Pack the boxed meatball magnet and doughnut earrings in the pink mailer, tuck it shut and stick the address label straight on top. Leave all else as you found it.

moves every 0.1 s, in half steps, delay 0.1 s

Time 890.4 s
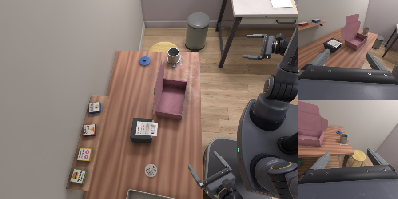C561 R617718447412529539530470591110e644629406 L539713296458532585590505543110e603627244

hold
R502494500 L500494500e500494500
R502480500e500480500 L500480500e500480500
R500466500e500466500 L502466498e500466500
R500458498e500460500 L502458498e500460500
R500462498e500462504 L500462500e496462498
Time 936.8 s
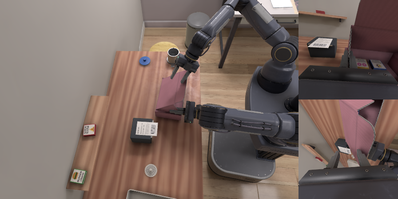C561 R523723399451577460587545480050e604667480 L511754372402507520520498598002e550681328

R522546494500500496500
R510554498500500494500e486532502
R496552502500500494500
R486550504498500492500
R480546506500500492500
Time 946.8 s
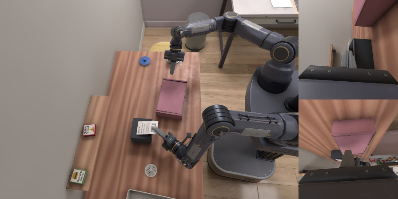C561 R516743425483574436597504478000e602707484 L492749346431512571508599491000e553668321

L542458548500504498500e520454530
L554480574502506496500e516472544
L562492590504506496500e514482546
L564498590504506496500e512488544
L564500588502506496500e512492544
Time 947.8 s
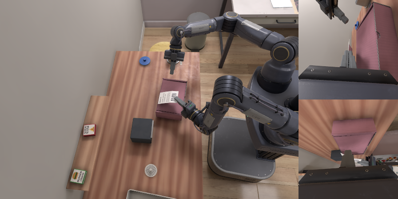C561 R516743425483574435597504478000e602707484 L522744389439513578515599495000e561658344

L526498532
hold
hold
L500498498
R500500494 L500502498
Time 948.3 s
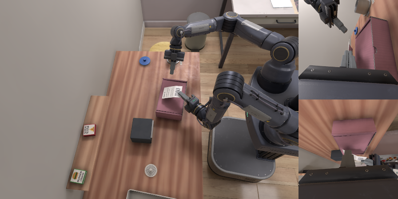C561 R516743425483574435597504478000e602707484 L525744394440513579515599495000e562658346

R490504468 L502522498502498498500
R478510438 L502544498504498498500
R468516414500500500500 L502548498
R466520404 L502542498
R468526410e450520444 L504524498e492528510
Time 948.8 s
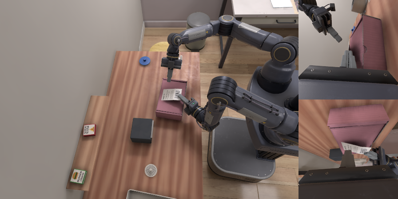C561 R510746408483574435598503478000e593708475 L525754394440512579516599497000e558668347

R474534426500500500500
R486544454
R496546484
R500536498
R502522500
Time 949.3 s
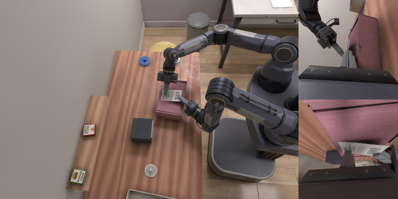C561 R506757398483574435598503478000e588714468 L526755394439512579516599497000e558669348

R502512500
hold
R502512500
hold
L502498500500500500512
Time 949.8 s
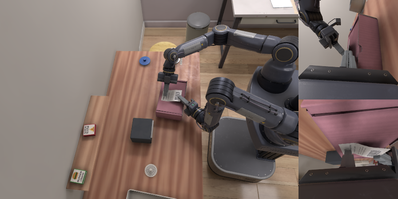C561 R506757398483574434598504478000e588714468 L526755394439512579516599497000e558669348

hold
hold
hold
R502512500
hold
L502498494
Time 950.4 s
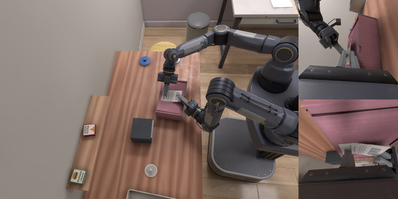C561 R506757398483573434598504478000e588714468 L526755394439512579516599497012e558669348

L514494478
L528488460
L528474446
R502508500 L520462438e502470468
R502486500 L508450432e508458464
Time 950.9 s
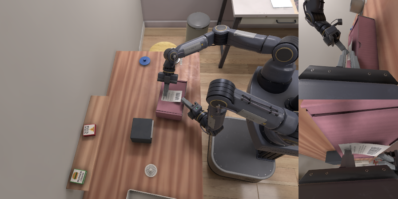C561 R506757398483573434598504478000e588714468 L531751385439513578516599497012e557665343

R506464500 L500444434e514450462
R532458492 L498448444
R560472488 L502462458
R568490488502498500500 L502480478
R562500488
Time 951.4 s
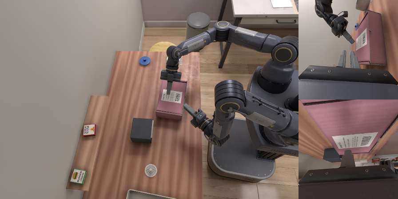C561 R514751396483574435598504478000e592710475 L531739370439513579516599497012e561654334

R538502492
hold
hold
hold
R502512498500500500530
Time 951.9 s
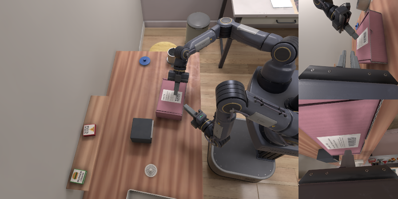C561 R520751395484575436598503479000e595710477 L531739370439513579516599497012e561654334

R502526498498500500500
R500530498
R502526498e500522494
R502522500e502520496
R502518500e502518496
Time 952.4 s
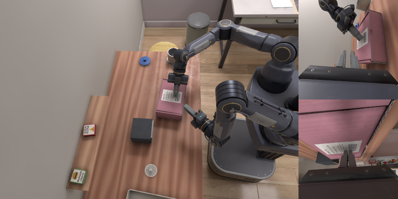C561 R520758395484574435598503479016e595715476 L531739370439513579516599497012e561654334

R504516500e500512496
Re500506498
hold
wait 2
R504510500
R504472500
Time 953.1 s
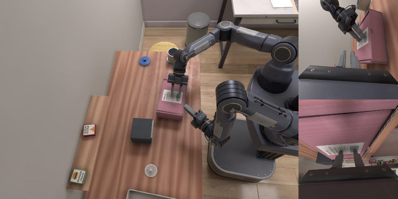C561 R520758395483573434598504479029e596716476 L531739370439512579516599497012e560654334

R504434500
R502438498
R504476498
hold
hold
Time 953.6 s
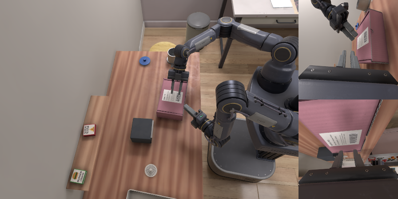C561 R520748395484574435598503479030e595709477 L531739370439512579516599497012e561654334

R506482520500500500540 L498490486500500500540
R512464544 L496482474500500500540
R516450560e528482528 L496480470500500502540
R518446566e530484528 L496480470500500500540
R516452560 L494480468500500500540
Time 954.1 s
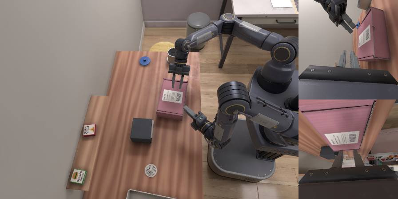C561 R523740405484574435598503479033e601705483 L529735365439512579516599497015e562650330

R512464546 L496482470500500500540
R506480524 L498488482502500500534
hold
hold
R502498498
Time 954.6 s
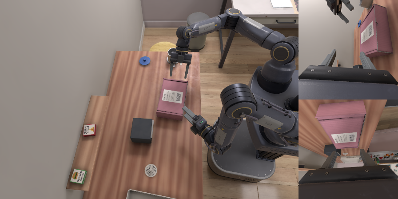C561 R524734413484574435598503479070e603703486 L528732360439512579516599497071e563648327

hold
hold
hold
hold
hold
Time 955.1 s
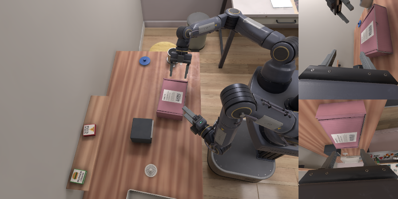C561 R524734413484574435598503479070e603703486 L528732360439512579516599497071e563648327

hold
hold
hold
hold
hold
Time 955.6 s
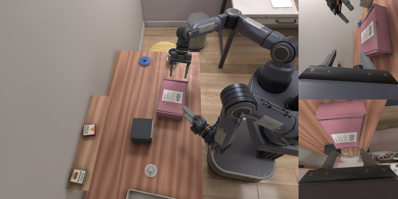C561 R524734413484574435598503479070e603703486 L528732360439512579516599497071e563648327

done
